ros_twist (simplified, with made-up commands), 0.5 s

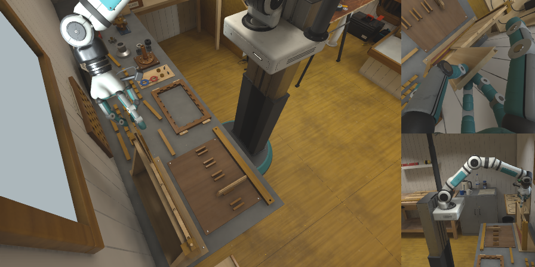R 701 176 493, 0 50 -87, 100 0 0, 6, tips 0 -13 146, 89 -29 145, 6 8 146, -6 8 145, -89 -29 145. Base. Camera 688 615 993, -25 -48 -84, -86 51 -3

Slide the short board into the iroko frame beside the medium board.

twist: {linear: {x: 0.001, y: 0.002, z: -0.162}, angular: {x: -0.01, y: 0.02, z: -0.02}}
gripper: {position: 0.018}
thumb: {thumb_x: 0.000, thumb_y: 0.000, thumb_z: 0.000}
index: {index_x: 0.000, index_y: 0.000, index_z: 0.000}
middle: {middle_x: 0.000, middle_y: 0.000, middle_z: 0.000}
ring: {ring_x: 0.000, ring_y: 0.000, ring_z: 0.000}
little: {little_x: 0.000, little_y: 0.000, little_z: 0.000}
cmd_vel: {linear: {x: 0.000, y: 0.000}, angular: {z: 0.000}}
